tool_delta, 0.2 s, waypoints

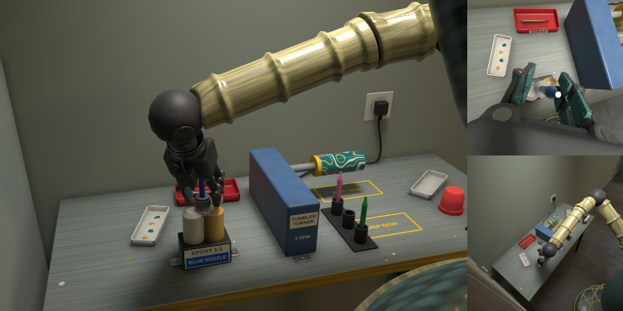R -62 453 796, 13 86 50, 97 0 -24, 45. Camera 613, 0 43 90, 100 1 0

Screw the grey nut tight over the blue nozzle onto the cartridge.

R496495500550500417500
